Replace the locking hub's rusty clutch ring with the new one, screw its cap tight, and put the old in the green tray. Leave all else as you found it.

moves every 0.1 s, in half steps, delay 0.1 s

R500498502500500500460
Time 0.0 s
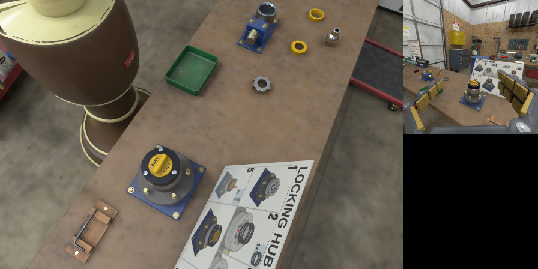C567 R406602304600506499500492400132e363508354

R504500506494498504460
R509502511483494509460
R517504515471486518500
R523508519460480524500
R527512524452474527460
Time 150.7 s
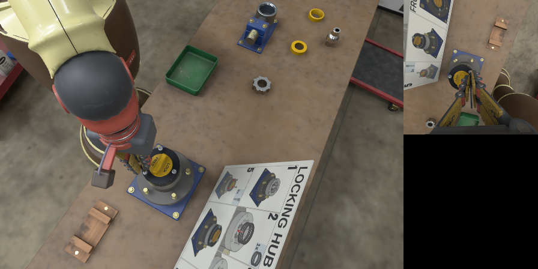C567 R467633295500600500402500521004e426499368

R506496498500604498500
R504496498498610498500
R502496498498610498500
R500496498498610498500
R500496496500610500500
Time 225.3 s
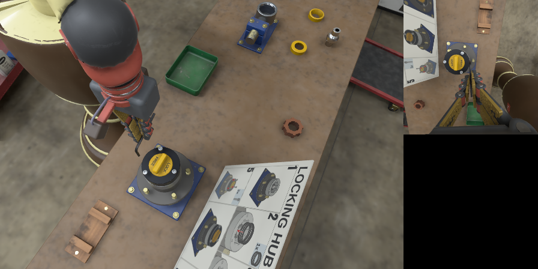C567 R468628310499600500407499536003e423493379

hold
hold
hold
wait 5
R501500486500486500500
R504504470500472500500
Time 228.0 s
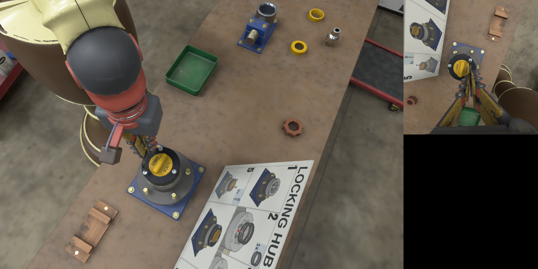C567 R469633303500600501402500518003e425496372

R496496498
R498500502
R498502504
R498502504
R498500502
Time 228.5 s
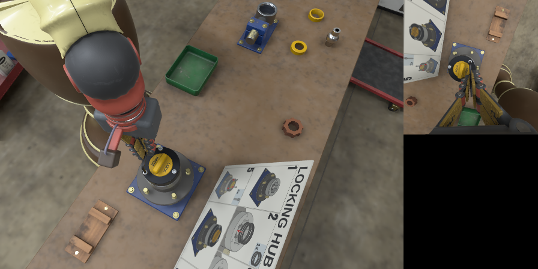C567 R469633303500600501402500518003e425497372

R498502502
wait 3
R498496502500500500510
R498496502500502500508
hold
hold
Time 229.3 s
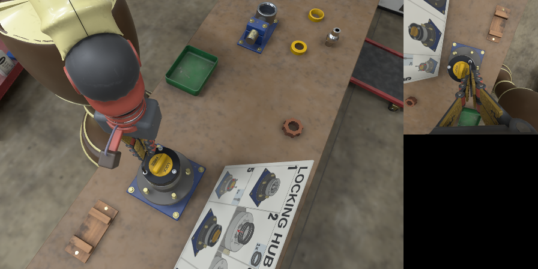C567 R469634303501600501402500518003e426497371

hold
hold
hold
hold
hold
R500498504
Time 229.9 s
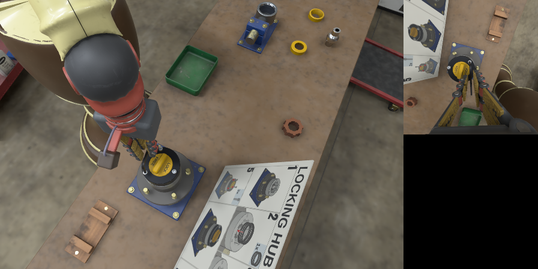C567 R469634302501600501402500519014e425497371

R500496496494498502500
R497496484486498503500
R494496474482500503500
R492500471482500503500
R495500478484500503500
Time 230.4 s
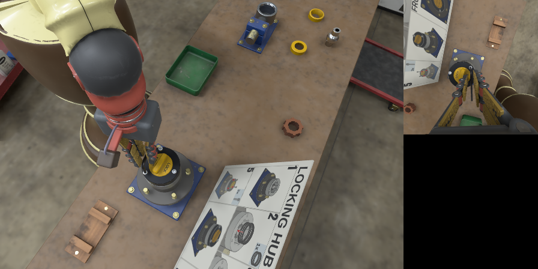C567 R468634298499600492402500518014e426497372

R499500490
hold
hold
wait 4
R498498502500500500486
hold
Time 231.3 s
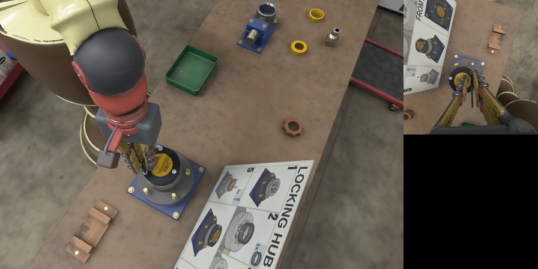C567 R468635296498599486402500518014e426497373

R498496504
hold
hold
hold
hold
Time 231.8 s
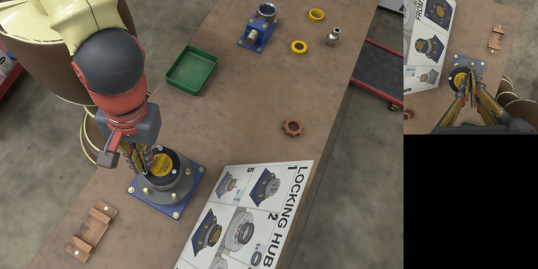C567 R468635296498599486402500518004e426497373

hold
R498496500504500500500
R498496498512500499500
R496496496516500497500
R496496496516500495500
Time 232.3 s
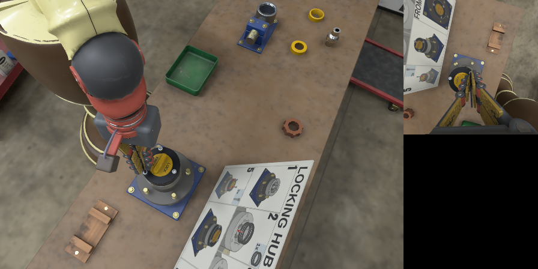C567 R468635295498600490402500518004e426498371

R496496496512500497500
hold
hold
hold
hold
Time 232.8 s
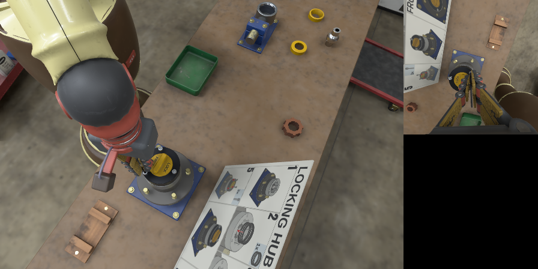C567 R468634294500600500402500518004e426500366

hold
hold
hold
R500496500500526500500
R502496500498552500500
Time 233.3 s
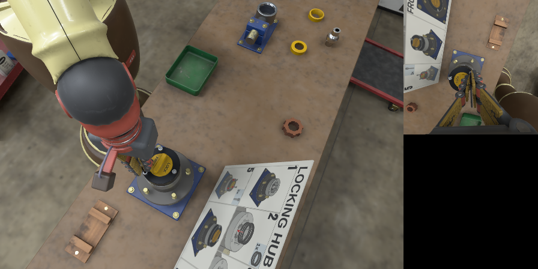C567 R468634294500600500402500520004e426500366

R502498500498580500500
R502498498498598500500
R502498496498608498500
R500496496498608498500
R500496496498608500500
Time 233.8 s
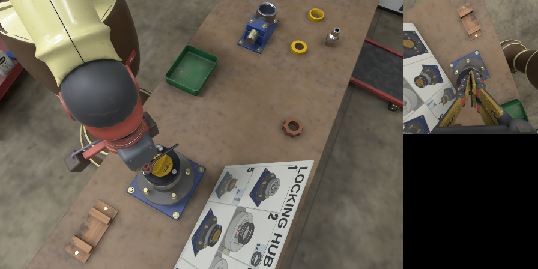C567 R469634294500600500447500585004e427500366

R498498496498608500500
R498498496498608500500
R496496496498608498500
R494496498498608500500
R494496498500608500500
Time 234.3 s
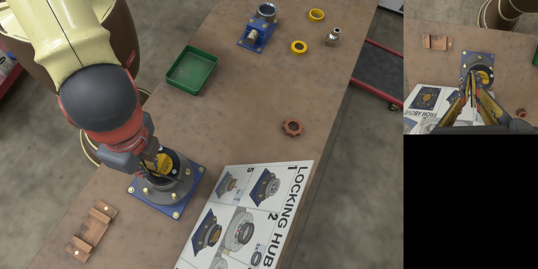C567 R469634292500600500541500591004e427501365

R494498498500608500500
R492498499498608500500
R492496501498608500500
R492496501498606500500
R492496503500606500500
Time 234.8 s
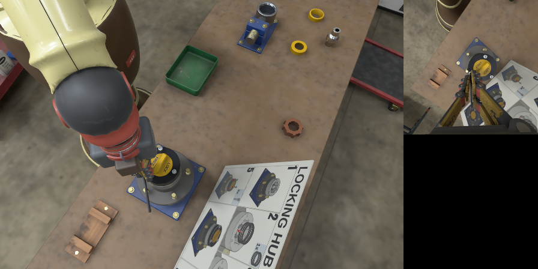C567 R468635291500600500599500515004e426501364

R494498504500608500500
R494498506498608500500
R494498506498604500500
R496498506498590500500
R498496506500572500500
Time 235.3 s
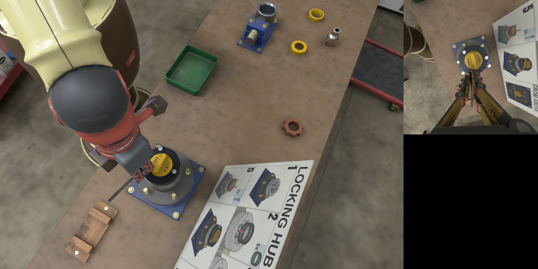C567 R466635292500600500569500428004e426500365

R498490504
R500484502500500500500
R500482500500460500500
R500490500500430500500
R502498500500406500500
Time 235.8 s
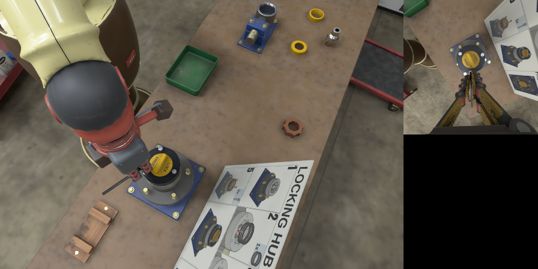C567 R466633292500600500566500425004e425500366

R504498500500392500500
R506496500500386500500
R506496502500384502500
R504496504500384502500
R504496504500384502500
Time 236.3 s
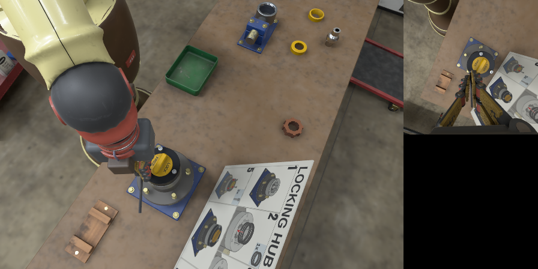C567 R468633291500600500599500515004e426500365

R504496504500384500500
R504496506500384500500
R501496508500384500500
R499496508500384502500
R499496508500384502500
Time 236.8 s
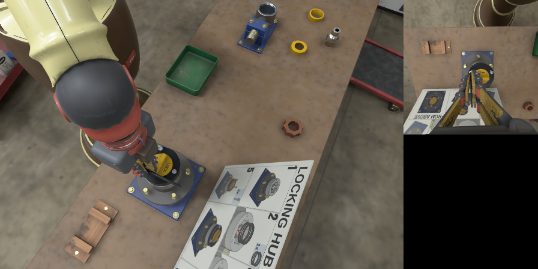C567 R469633292500600500534500594004e426500366

R499496508500384502500
R497496510500384500500
R495496510500384500500
R495496508500384502500
R494496506500386502500
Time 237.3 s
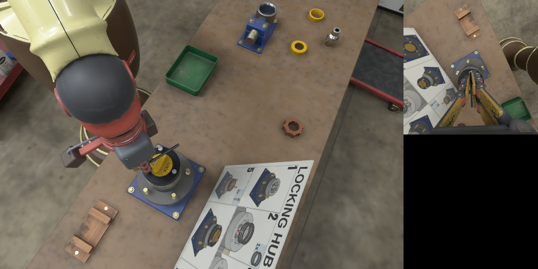C567 R468633294500600500434500575004e426499367

R494498506500394500500
R494498506500406500500
R496496504500428500500
R498496502500450500500
R498500502500474500500
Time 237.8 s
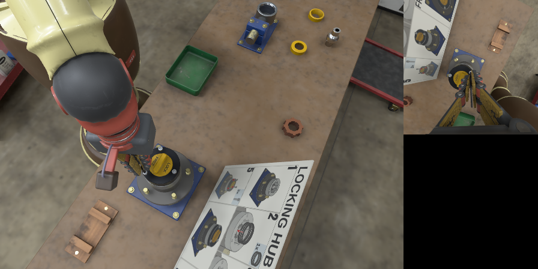C567 R467633294500600500400500503004e426499367

R498504502
R498504502500498500500
R500504502
hold
hold
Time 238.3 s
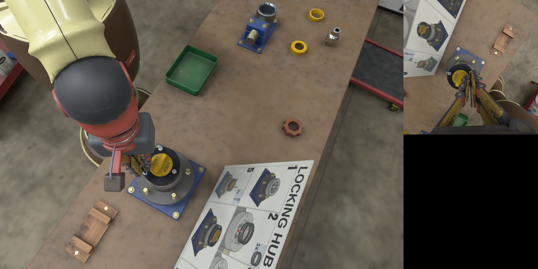C567 R467634294500600500400500494004e426500366

hold
R498498502
R498498502498504500500
R500498502498526500500
R502496500498550500500
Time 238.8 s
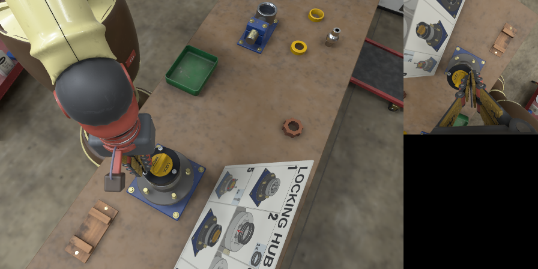C567 R467635294500600500400500497004e426500366

R502496500500578500500
R502496498500600500500
R502498498498612498500
R502498496498618500500
R502498496498622500500
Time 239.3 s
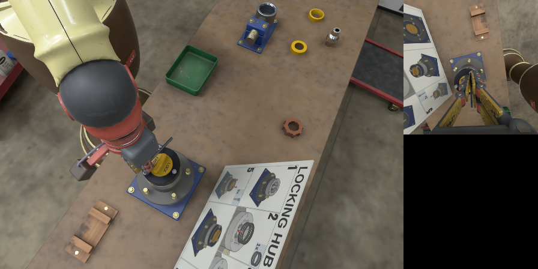C567 R469635294500600500430500571004e427500366

R500496496498622500500
R498496496498622500500
R496496496498622498500
R494498496498622498500
R494498496498622500500
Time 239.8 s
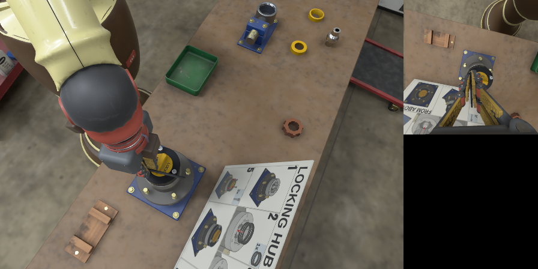C567 R469635292500600500533500594004e427501365

R494498498500622500500
R492498499500622500500
R492496499498622500500
R492498501498622500500
R492498503498622500500
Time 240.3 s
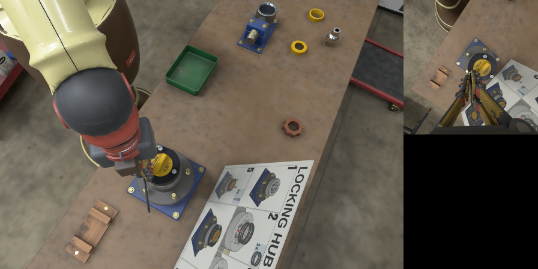C567 R468635291500600500599500512004e427501364

R492498505500620498500
R494498506500620498500
R494498508500622500500
R495498508500622500500
R497498508498620500500
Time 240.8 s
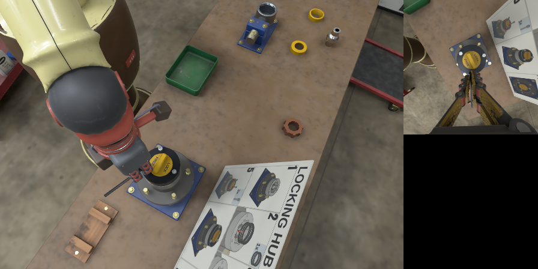C567 R466635292500600500554500416004e426501365

R497498508498620500500
R499498508500616500500
R500498506500600498500
R500496506500574498500
R500490504498536500500
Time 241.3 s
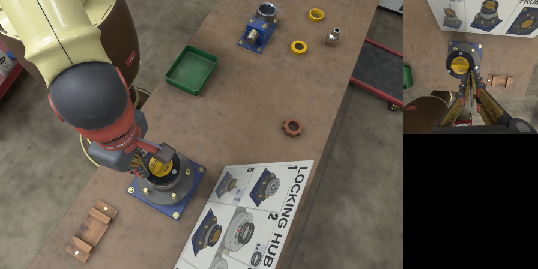C567 R466635293500600500459500409004e426500366

R500484502498500500500
R498482500500462500500
R498488500500432500500
R498496498500410502500
R498498496500396502500
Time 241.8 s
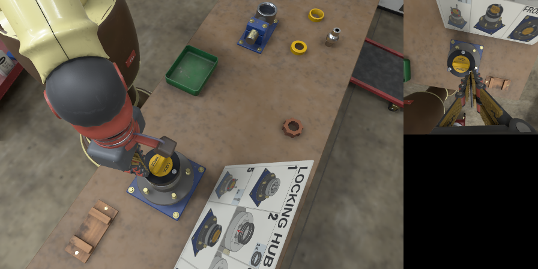C567 R466633293500600500483500402004e425499367

R500496498500390500500
R500496498500390500500
R500494498500390500500
R502496498500390502500
R504496498500390502500
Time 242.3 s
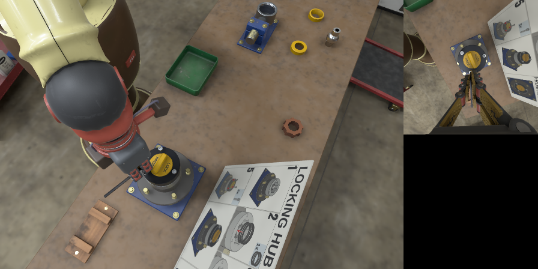C567 R466633291500600500574500433004e425500366

R506498500500390502500
R504496502500390500500
R504496504500390500500
R504496504500390502500
R504496504500388502500
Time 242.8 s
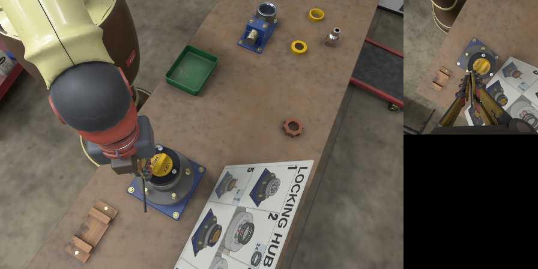C567 R468633291500600500596500527004e426500365

R504496506500388502500
R502496506500390500500
R501498508500390502500
R499496508500390502500
R499496508500390502500
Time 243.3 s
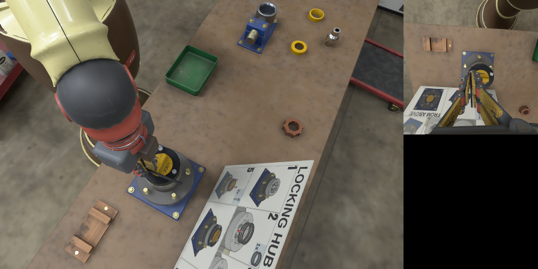C567 R469633292500600500527501596004e426500366

R499496508502390500500
R497496508502390500500
R495496508500390500500
R495496508500388500500
R495496508500390500500
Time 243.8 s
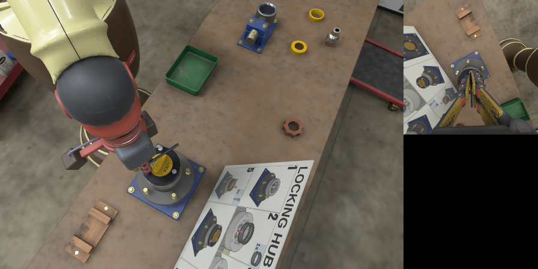C567 R468633294500600500433500574004e426500366

R494496506500398500500
R494496504500408500500
R496498504500428500500
R496498504498450500500
R498502504498474500500
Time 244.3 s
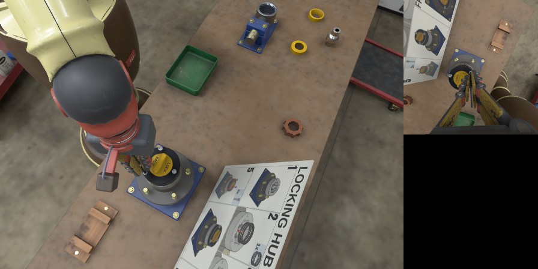C567 R467633294500600500400500502004e426499367

R498502502
R498504502
R498504502500500500500
R498504502
hold
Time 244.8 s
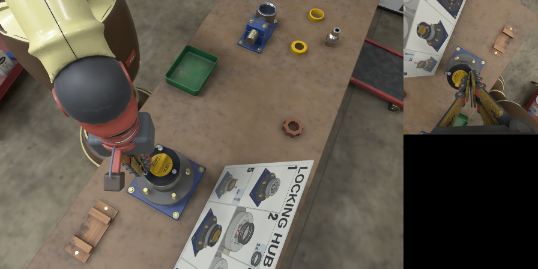C567 R467634294500600500400500495004e426500367

hold
R500498500500524500500
R502498500500552500500
R504498500498580500500
R504498498498600500500
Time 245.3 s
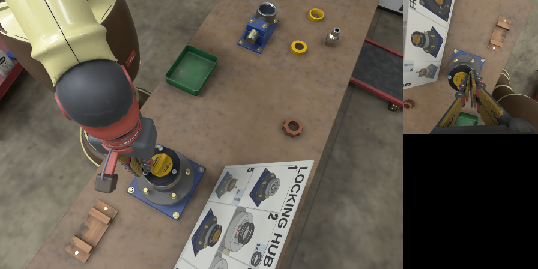C567 R468635294500600501402500519004e426500366

R504498498498614500500
R502498496498620498500
R500498496498622498500
R500498494498622500500
R498498494498622500500
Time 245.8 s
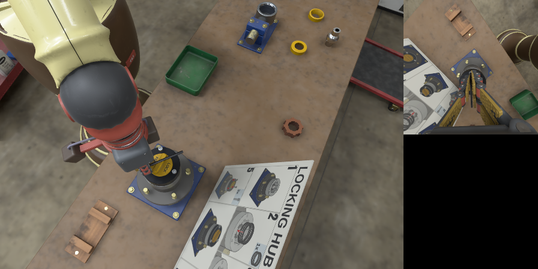C567 R469635293500600500468500595004e427501365

R498498496498622500500
R496498496498622498500
R494498496498622500500
R494498498498622500500
R492498497498622500500
